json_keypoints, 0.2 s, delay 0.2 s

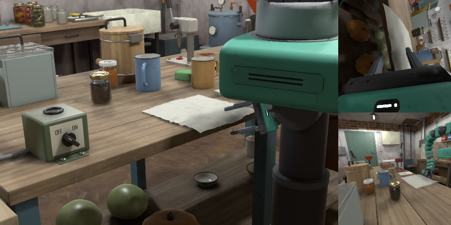R 269 -208 0, 91 29 -30, 33 -9 94, 60. Camera -263 912 432, 53 -79 -31, -84 -55 -3
{"arm": {"points": [159.8, -242.9, 35.4, 255.7, -204.7, -37.5, 282.4, -212.0, 37.1]}}

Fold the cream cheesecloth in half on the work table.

{"arm": {"points": [164.0, -245.2, 34.8, 269.7, -209.3, -10.4, 276.5, -211.2, 8.4]}}
